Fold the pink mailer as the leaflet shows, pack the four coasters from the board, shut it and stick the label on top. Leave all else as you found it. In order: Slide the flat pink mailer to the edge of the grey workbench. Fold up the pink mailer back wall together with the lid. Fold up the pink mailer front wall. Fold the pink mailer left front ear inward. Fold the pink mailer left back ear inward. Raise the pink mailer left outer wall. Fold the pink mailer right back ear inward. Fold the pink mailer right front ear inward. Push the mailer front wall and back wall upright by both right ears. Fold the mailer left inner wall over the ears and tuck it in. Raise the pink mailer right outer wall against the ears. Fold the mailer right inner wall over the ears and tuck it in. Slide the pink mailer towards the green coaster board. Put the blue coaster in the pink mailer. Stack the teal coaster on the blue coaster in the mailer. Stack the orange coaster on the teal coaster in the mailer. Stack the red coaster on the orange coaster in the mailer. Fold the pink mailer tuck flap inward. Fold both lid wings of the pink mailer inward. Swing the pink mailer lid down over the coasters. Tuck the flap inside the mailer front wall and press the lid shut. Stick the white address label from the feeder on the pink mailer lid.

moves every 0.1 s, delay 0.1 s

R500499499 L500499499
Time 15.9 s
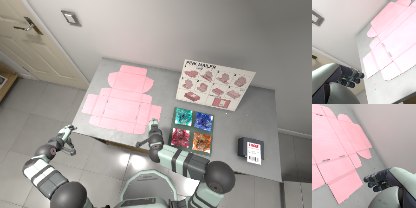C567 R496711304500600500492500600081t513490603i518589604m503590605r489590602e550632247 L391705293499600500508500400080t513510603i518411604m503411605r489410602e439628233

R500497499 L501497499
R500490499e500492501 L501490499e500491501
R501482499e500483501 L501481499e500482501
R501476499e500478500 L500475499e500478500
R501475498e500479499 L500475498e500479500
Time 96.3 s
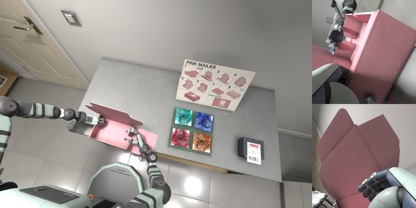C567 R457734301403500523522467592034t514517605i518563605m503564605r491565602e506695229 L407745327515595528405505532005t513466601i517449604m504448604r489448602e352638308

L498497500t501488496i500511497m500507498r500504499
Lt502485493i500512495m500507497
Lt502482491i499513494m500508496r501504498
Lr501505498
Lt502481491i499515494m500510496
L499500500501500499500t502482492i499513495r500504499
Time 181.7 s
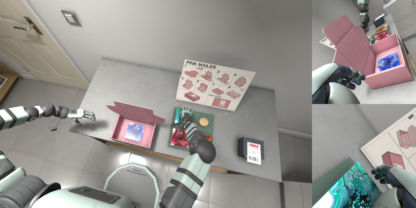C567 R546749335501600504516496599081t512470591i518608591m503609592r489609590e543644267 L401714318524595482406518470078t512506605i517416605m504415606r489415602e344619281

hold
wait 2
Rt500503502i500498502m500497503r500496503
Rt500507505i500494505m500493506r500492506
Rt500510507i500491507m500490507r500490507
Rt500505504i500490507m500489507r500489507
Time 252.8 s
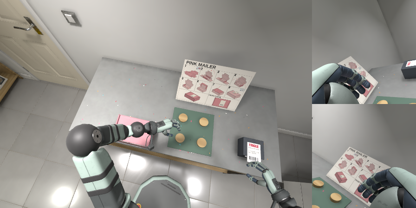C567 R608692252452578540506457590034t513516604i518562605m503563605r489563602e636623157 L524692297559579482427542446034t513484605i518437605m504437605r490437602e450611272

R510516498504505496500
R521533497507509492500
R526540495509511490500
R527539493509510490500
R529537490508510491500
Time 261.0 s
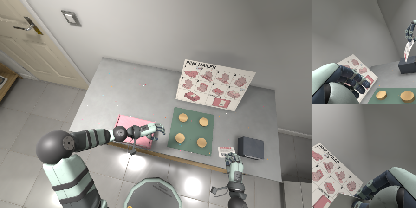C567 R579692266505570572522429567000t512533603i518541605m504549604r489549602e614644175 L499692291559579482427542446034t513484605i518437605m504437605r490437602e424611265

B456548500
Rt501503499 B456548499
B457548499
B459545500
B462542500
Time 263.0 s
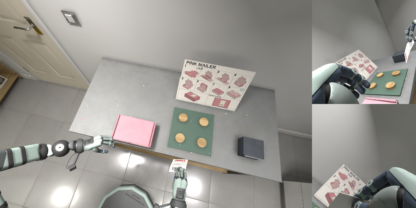C567 R525692252505570572522429567000t512533603i518541605m504549604r489549602e560644161 L445692277559579482427542446034t513484605i518437605m504437605r490437602e370611252

R468502528502500501500 L500507522495490510500t500495500i500505500m500504500r500505500
R462503535503500501500 L500509529494489512500t500492500i500508500m500507500r500508500
R462503535503501501500 L499510529494489513500t500490500i500510500m500510500r500510500
R462503533503501501500 L500508527495488513500t500490500i500506500m500511500r500506500
R463502531503500502500e474514537 L500507526495488512500t500496500i500506500m500505500r500506500
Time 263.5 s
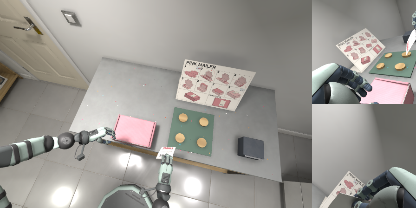C567 R508693268505567574524427564000t512533603i518541605m504549604r489549602e551649182 L444697290546587483432522430016t513475605i518446606m504446605r490446603e379607252

R463502531503500502500e474516531 L501507526494489512500t500496500i500505500m500504500r500504500
R463502532503500501500e473517528 L501509526494489513500t500496499i500504499m500501500
R463503533503500501500e471517524 L501509527495488513500t500499500i500502500
R464503533503500501500i500497499e470519523 L500509528495488512500t500499500m500501500
R464503532503500501500t501505499i500496499r500499500e469522519 L501509527495488512500
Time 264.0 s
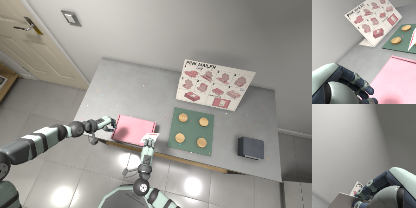C567 R486695289503562578526424560000t512533603i518541605m504549604r489549602e532659203 L444702307527595482448498414006t513470605i518452606m504451605r490451602e397605253

R463502532503500502500t501506498i499495498m500499500e466523518 L501509526494489512500
R464503532503500502500t501508498i499494498e463523516 L501508527494489512500
R466506530503500501500t501509497i499494497m500498499r500499500e460522514 L501509527495489513500
R475519521502500501500t501510497i499493497 L505514525495489513500
R486528511m500498499r500498500 L513519521495490511500
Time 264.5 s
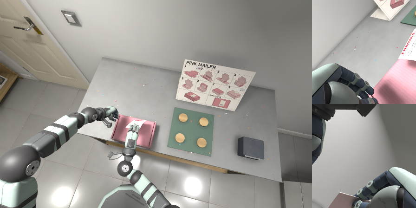C567 R468698306502559581528422556000t512534603i517541605m504548604r489548602e516668210 L444707321511596476468480407005t513469605i518452606m504451605r490451602e408612256

R496520503501500500500t502510496i499491496m500497499 L524526508497493507500
L531528496
Ri500490496r500498499 L522518493
L507505495501500500500
hold
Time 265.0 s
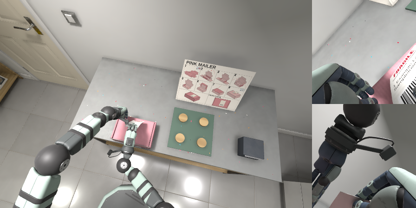C567 R467705308502558581529422555000t511534603i516541605m503547604r489546602e509673211 L455719324505596472478474406005t513469605i518452606m504451605r490451602e421626259

Rt502508498i500492497m500499500
Rt502506498i500494498r500501500
hold
R502499498 L502499499
R502499497 L502499499
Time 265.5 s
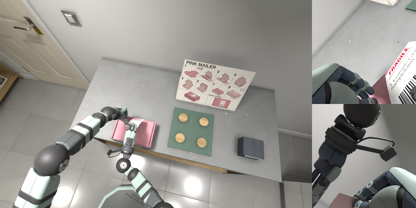C567 R467705308502558581529422555000t512534604i517541605m503548604r489546601e509673211 L455719324505596473478474406005t513469605i518452606m504451605r490451602e421626259

L501499499
hold
hold
R501507499500499500500
R501515498
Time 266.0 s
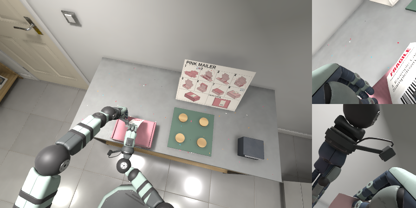C567 R467705308502558581529422555000t512533604i517541605m503547604r489546601e509673211 L455719324505596473478474406005t513469605i518452606m504451605r490451602e422626259

R501518498500498500500
R501517497501498500500
R502516492502499500500
R502516487502499500500 L502500498
R502516485503500500500 L514505494
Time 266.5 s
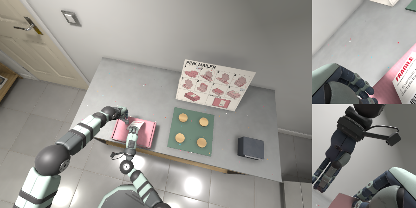C567 R467715306499557582527421555000t512533604i517541605m503547604r489546601e507678210 L455719324505596473478474406005t513469605i518452606m504451605r490451602e421626259

R502517485504500499500e494515494 L527510491
R502518486504500499500 L533513489
R503519487503500499500 L532513489
R502520489503500499500 L526513491
R500519491504500499500 L519513493
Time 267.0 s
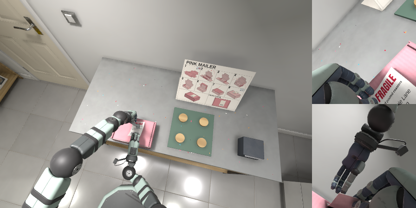C567 R468725299500552585525417551000t512533604i517541605m503547604r489546601e504685208 L470725320504596472478474406005t513469605i518452606m504451605r490451602e429632257

R499511494 L511512495
L505511497
L503511497
L503511497
Rt502505498i500496498m500501500
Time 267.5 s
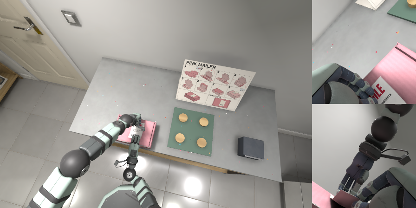C567 R468729298500550587525416548000t512533604i517541605m503547604r489546601e500690206 L474732319505596473478474406004t513469605i518453605m504452605r490451602e433639257

Rt501504499i500497499r500501501 L501504497i500497500
hold
Li500496501m499498502
Rr500499500 Li500496502m499497502
Li500495502
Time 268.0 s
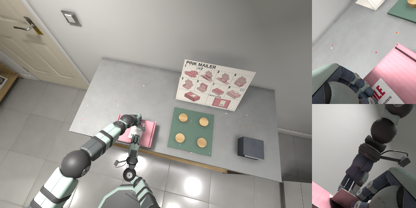C567 R468729298500550587525416548000t512533604i518541605m503548604r489547602e500690206 L475733319505596473478475406002t513469605i517454604m503454604r490452602e433641257

Lm500496502
hold
Li501494502m500495503
R500499499
Li501493502r500499500
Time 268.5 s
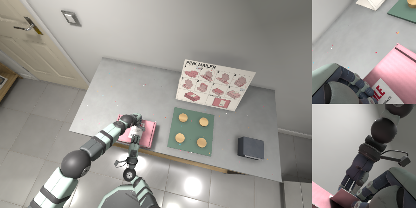C567 R468729298500550587525416548000t512533604i518541605m503548604r489546602e500690206 L475732319505596473478475406003t513469605i517454605m503454605r490452602e433641257

Lm500494503
Rt501502499i500498499
Rt500501500i500501500 Li501493502
Rt500499500m500501500r500501500 Li501492502m500493503
hold
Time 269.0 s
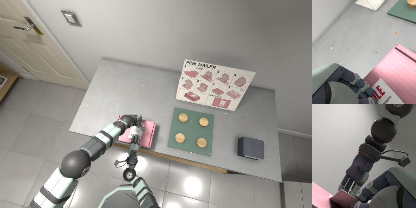C567 R468729297500550587525416548000t512531604i518540605m503548604r489546602e500690206 L475732319505596473478475406003t513469605i518453605m503453605r490451602e433641257

Rt500499500i500503501m500502500r500502500
Rm500502500r500502500 Li501492502
Rt501496499i500509501m500505500r500505500 Lm500492503
Rt501491500i500513501m500508501r500508500
Rt501490500i500513500
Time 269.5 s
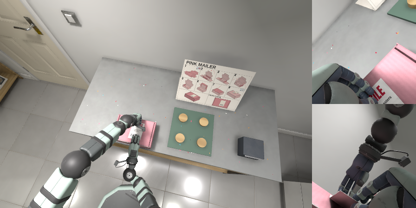C567 R468729298500550587525416548008t512528604i517544606m503552604r489551602e500690206 L475732319505596473478475406004t513469605i518452605m504453605r490451602e433641257

Rt501491500i500510500m500503501
Rt502494500i500504499r500501500 Li500492502m499492503
R499500498i500501499m500498500
Rt502499500 Lm499491503
hold
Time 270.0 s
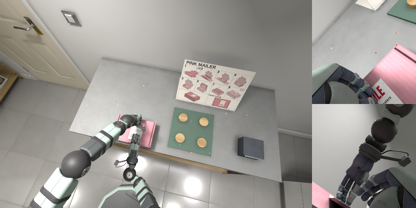C567 R468729298500549587525416548025t512518604i518555605m503556605r489556602e500690206 L475732319505596473478475406004t513469605i517452605m503453605r490451602e433641257

R498499493t502501500
R496499484t502501500
R496500477t500504500 Lm500492503
R496502472t499504500
R496507473
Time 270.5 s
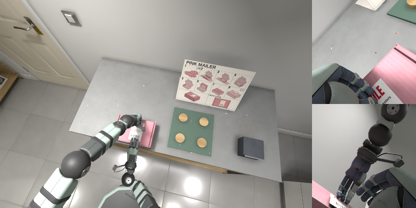C567 R466729290500550587525416548022t513521604i518555605m503555605r489556602e500689206 L475732319505596473478475406005t513469605i517451605m503452605r490451602e433641257

R496516478e493516490 Li501493501
R497524486
R497530493
R498528501 Li501494502
R500520508 Li501495502
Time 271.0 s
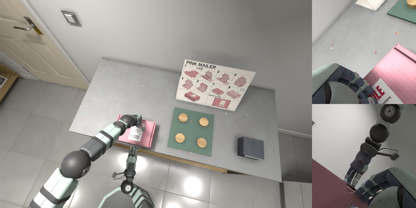C567 R464741282500550587525416548020t513523604i518555605m503555605r489556602e496697201 L475732319505596473478475406005t513469605i518451605m503452605r490451602e433641257

R502511509 L498505493
L496505483
Rm500501500 L494505475
R501500500 L494506472i500499500m500496502
L494506472i500501500m500498502
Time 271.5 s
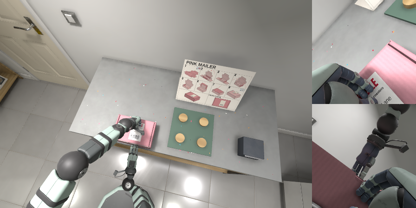C567 R465745285500549587525416548019t513523604i518555605m504554605r489556602e492701198 L474732313505596474478476406009t513469605i519447607m503447606r490451602e433636256

Rm500502501 L493506472i499502500m500499502
L493506472i499503499m500499502
L493506471i499504499m500499502
Rm499502501 L494504473i500503499m500499502
Rm499503501 L494503474
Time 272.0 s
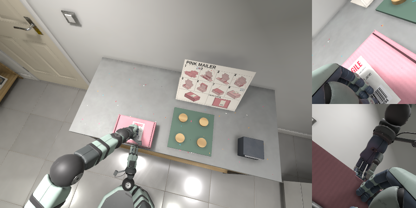C567 R465745285500549587525416548020t513523604i518555605m504555605r489556602e492701198 L470733299505596474478475406005t513469605i518451606m504451606r490451602e434626252

L495503479
L497503488m499497501
hold
L499502497
hold
R501497495t500496500i500504500m500508501r500504500 L497496498t500503500i500497500m500495501r500498500
